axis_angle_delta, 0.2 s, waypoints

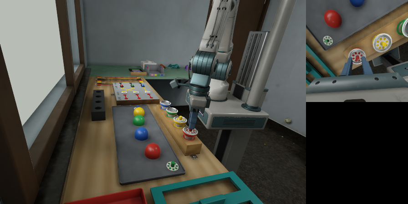R 296 322 112, 0 -1 -100, -26 -96 1, 26. Camera 525 828 408, -13 -91 -39, -99 11 8

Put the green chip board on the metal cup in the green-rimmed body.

position: 1.7 2.0 1.6; rotation: -0.23 0.79 -0.57 0.1
